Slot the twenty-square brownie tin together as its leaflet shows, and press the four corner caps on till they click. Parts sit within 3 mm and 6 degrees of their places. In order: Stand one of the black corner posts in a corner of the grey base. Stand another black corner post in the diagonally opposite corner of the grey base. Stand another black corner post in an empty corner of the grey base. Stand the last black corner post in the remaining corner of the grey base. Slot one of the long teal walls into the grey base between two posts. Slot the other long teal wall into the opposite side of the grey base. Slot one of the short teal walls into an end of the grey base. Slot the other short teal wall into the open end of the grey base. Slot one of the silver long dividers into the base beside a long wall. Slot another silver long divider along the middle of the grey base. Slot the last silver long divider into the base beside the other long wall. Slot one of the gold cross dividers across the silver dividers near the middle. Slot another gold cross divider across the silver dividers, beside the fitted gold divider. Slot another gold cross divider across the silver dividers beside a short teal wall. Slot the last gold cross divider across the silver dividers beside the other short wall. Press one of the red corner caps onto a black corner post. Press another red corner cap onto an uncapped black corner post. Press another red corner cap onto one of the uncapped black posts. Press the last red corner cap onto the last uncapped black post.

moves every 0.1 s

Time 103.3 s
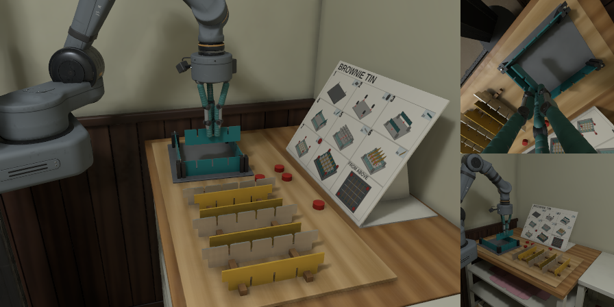C523 R489588487500600499478500598007e441480483

R486500553501501501500
R486499553
R486500552501501500500
R487502546
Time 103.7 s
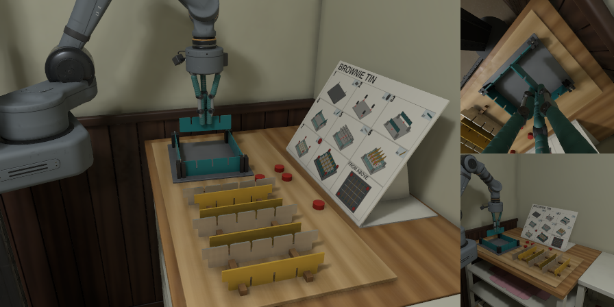C523 R483588510499600499480500598007e437482493

R489505538
R494509524501501500500
R498512510e500508508
R500508502
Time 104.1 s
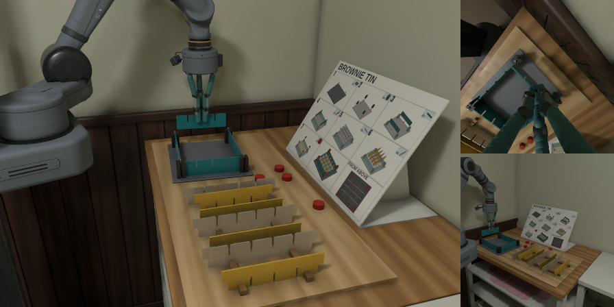C523 R480592521499600500481500598007e437485499

hold
hold
hold
hold
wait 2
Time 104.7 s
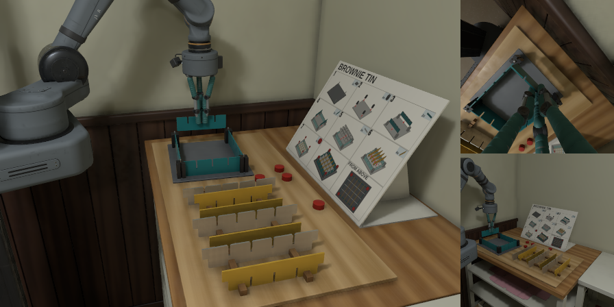C523 R480592521499600500481500598007e436485499

R500502500
R500503500
R500504500
R500504500
